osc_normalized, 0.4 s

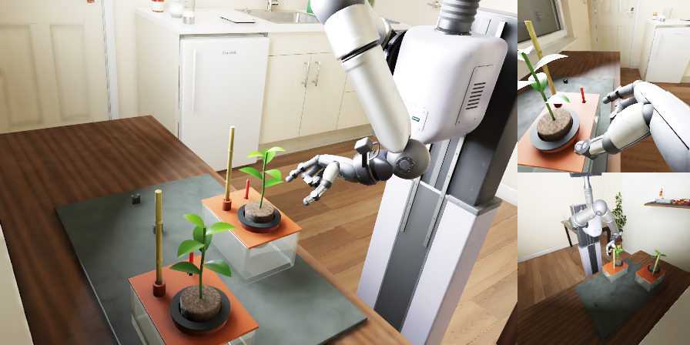R 370 -19 156, 74 -21 -64, -26 -97 2, 46, tips 13 -1 104, 13 80 105, 5 36 62, -8 34 55. Base. Camera 868 492 551, -54 -70 -46, -82 57 10

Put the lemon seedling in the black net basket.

[-0.096, -0.049, 0.044, -0.008, 0.003, 0.132, -0.16, 0.000, 0.000, 0.000, 0.000, 0.000, 0.000, 0.000, 0.000, 0.000, 0.000, 0.000, 0.000, 0.000, 0.000, 0.000]
